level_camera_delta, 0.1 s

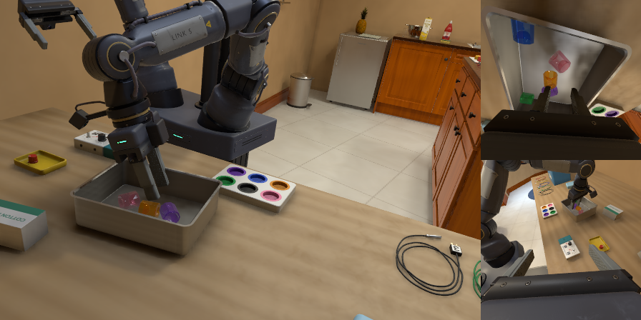R -387 151 899, 68 56 -47, -63 11 -77, 110. L -110 329 565, 34 94 -5, 13 0 99, 40. Camera 1202, 5 42 91, 99 -11 0

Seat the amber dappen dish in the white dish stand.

R500500500 L492499489500500500500
